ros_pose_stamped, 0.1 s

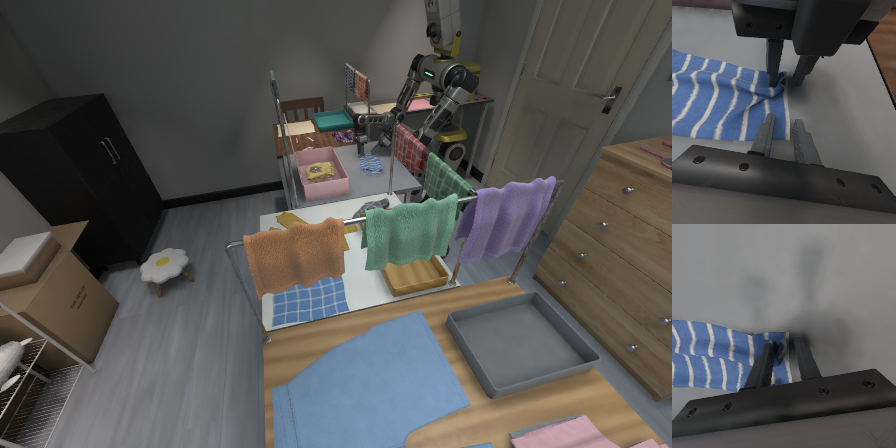R 436 -127 797, -2 10 -100, 13 -99 -10, 30. L 359 -123 797, 70 -8 -71, -18 -98 -8, 26. Base. Camera 883 1452 1583, -12 -76 -64, -98 21 -6
right_pose: {position: {x: 0.4364, y: -0.1273, z: 0.7967}, orientation: {x: -0.997, y: -0.064, z: 0.007, w: 0.049}}
right_gripper: {position: 0.0298}
left_pose: {position: {x: 0.3588, y: -0.1229, z: 0.7969}, orientation: {x: 0.918, y: -0.100, z: 0.382, w: 0.000}}
left_gripper: {position: 0.0257}
base: {forward: 0.0000, left: 0.0000, turn_left: 0.000}

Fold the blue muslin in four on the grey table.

right_pose: {position: {x: 0.4367, y: -0.1273, z: 0.7935}, orientation: {x: -0.997, y: -0.064, z: 0.006, w: 0.049}}
left_pose: {position: {x: 0.3589, y: -0.1229, z: 0.7943}, orientation: {x: 0.918, y: -0.101, z: 0.383, w: 0.000}}
left_gripper: {position: 0.0258}
base: {forward: 0.0001, left: 0.0000, turn_left: 0.000}
